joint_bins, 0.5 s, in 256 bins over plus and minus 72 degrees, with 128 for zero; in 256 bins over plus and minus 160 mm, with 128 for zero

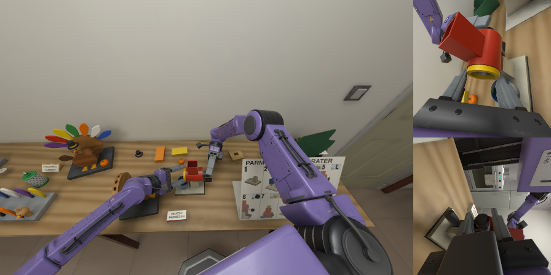R joints 103 13 11 66 66 -127 157, 430 -170 975, -76 58 -31, -30 12 95, 39. L joints 45 40 110 109 -96 -32 104, 475 -53 972, 26 -86 -43, -58 22 -79, 59. Torso joints 829. Base. Camera 126 -31 1547, 65 -27 -71, -38 -92 0

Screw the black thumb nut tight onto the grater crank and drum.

174 108 115 186 105 222 61 105 154 111 119 99 185 72 169 133 128 128 128 128
